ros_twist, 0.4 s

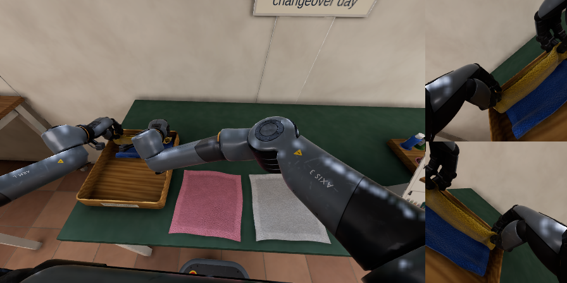R 581 258 98, 31 5 -95, 94 14 31, 3, tips 18 41 122, 25 61 125, 6 61 125, -13 54 121. L 571 437 105, 30 -2 -95, -95 6 -30, 1, tips 17 -42 122, 25 -60 125, 6 -59 125, -13 -53 121. Base. Head 4 50. Camera 127 6 629, 64 5 -77, 7 -100 0

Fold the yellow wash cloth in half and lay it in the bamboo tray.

right_twist: {linear: {x: -0.049, y: -0.001, z: -0.024}, angular: {x: 0.00, y: 0.00, z: 0.00}}
right_gripper: {position: 0.000}
right_thumb: {thumb_x: 0.000, thumb_y: 0.000, thumb_z: 0.000}
right_index: {index_x: 0.000, index_y: 0.000, index_z: 0.000}
right_middle: {middle_x: 0.000, middle_y: 0.000, middle_z: 0.000}
right_ring: {ring_x: 0.000, ring_y: 0.000, ring_z: 0.000}
left_twist: {linear: {x: -0.049, y: -0.002, z: -0.024}, angular: {x: 0.00, y: 0.00, z: 0.00}}
left_gripper: {position: 0.000}
left_thumb: {thumb_x: 0.000, thumb_y: 0.000, thumb_z: 0.000}
left_index: {index_x: 0.000, index_y: 0.000, index_z: 0.000}
left_middle: {middle_x: 0.000, middle_y: 0.000, middle_z: 0.000}
left_ring: {ring_x: 0.000, ring_y: 0.000, ring_z: 0.000}
cmd_vel: {linear: {x: 0.000, y: 0.000}, angular: {z: 0.000}}
head: {pan: 0.00, tilt: 0.00}
